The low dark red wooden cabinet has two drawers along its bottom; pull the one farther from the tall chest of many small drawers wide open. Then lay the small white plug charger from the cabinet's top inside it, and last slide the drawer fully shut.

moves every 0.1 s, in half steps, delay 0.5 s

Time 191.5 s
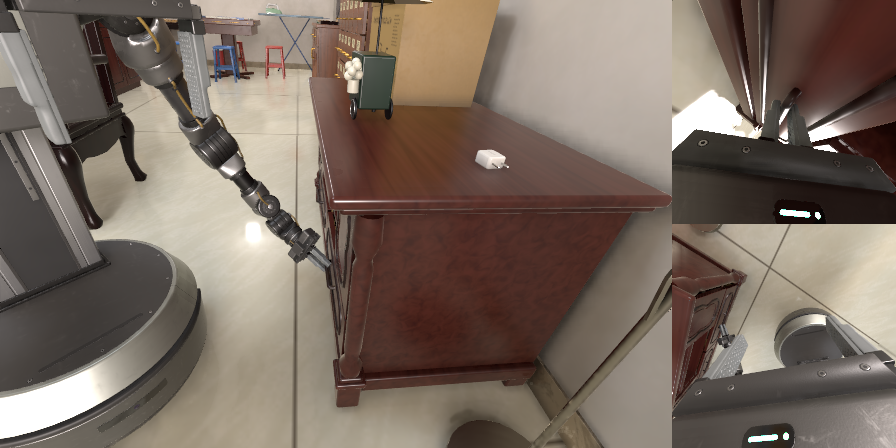C534 R455519321500600500437500422110e391436304 L500662439575539447549413506012e416576465

L421502490500500508500
L403502488499500511500
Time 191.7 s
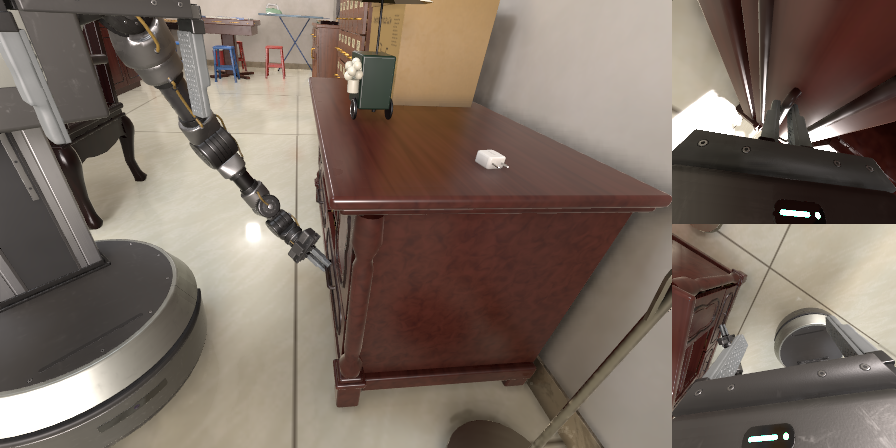C534 R455519322500600500437500422110e391436305 L500662439575539447549413506012e416576465

L389502487498502513500
L383502487498502515500
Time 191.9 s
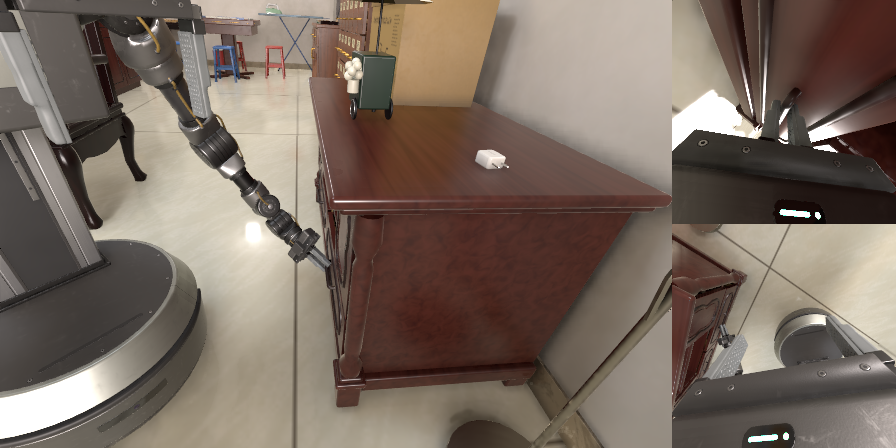C534 R455519321500600500437500422110e391436304 L499662439575540447550413506012e413575466

L383502487496502514500e422474530
L380502487498502515500
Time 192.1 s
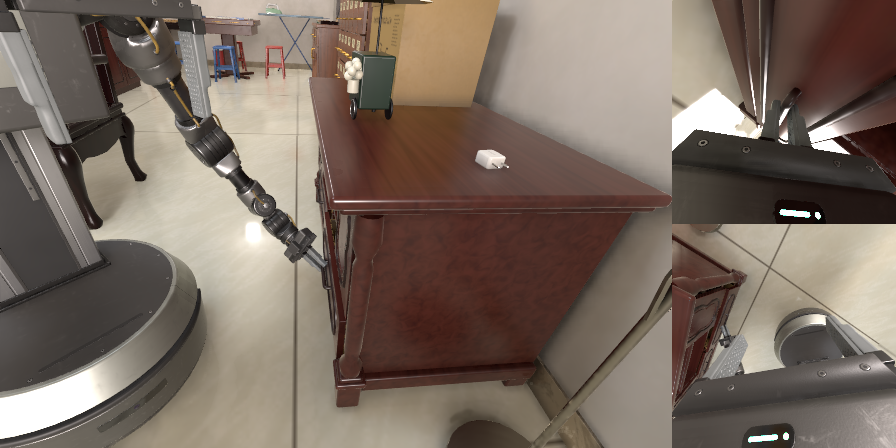C534 R455519322500600500437500422110e391436305 L493662438574541448551414506012e407575469

L380502487498502515500
L382502485498500515500
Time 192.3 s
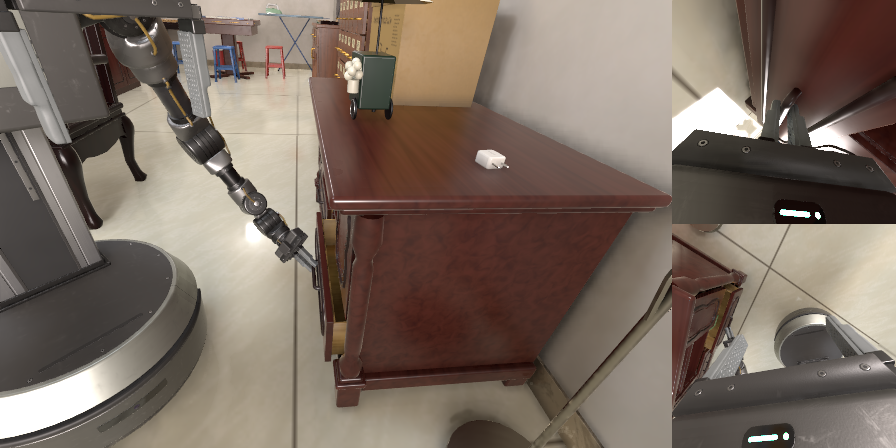C534 R455519322500600500437500422110e391436305 L484662437573544448554416506012e398573472

L383502487499500514500
L385504485499502514500
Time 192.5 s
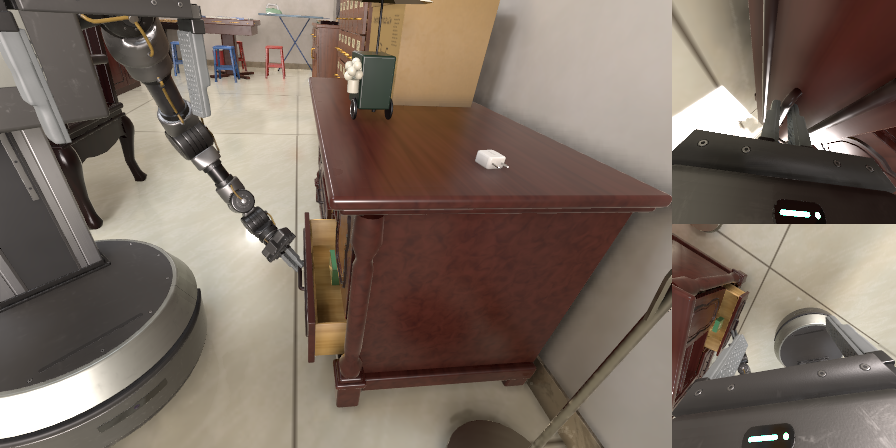C534 R455519322500600500437500422110e391436305 L473662436571546447558419506012e390571474

L393504486498502513500
L403504488498502513500
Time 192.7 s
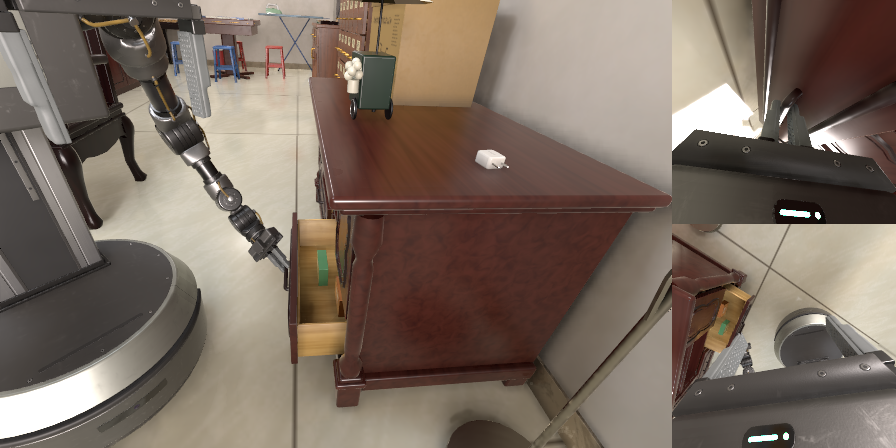C534 R455519322500600500437500422110e391436305 L462662435569549447561421507012e383568476

L416504490498502513500
L433504491498502513500
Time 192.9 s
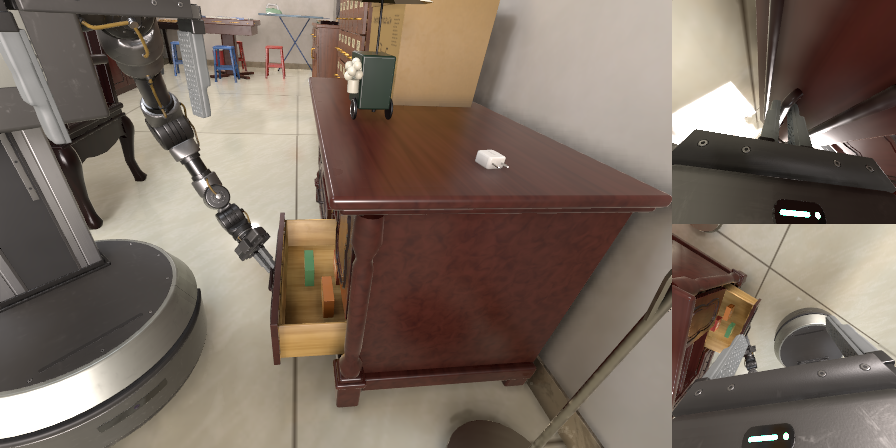C534 R455519322500600500437500422110e391436305 L451662434567552447564424507012e376566477

L448504493
L462504494500500508500
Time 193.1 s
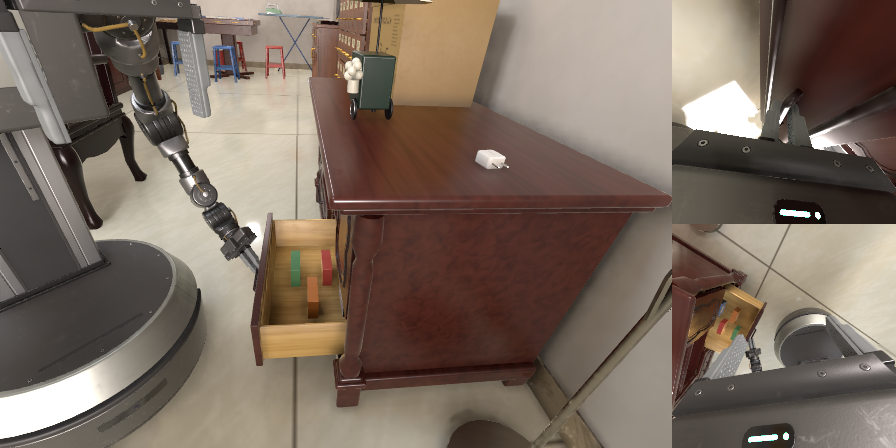C534 R455519322500600500437500422110e391436305 L441662433566554447567426507012e370564477

L476504495
L486504496
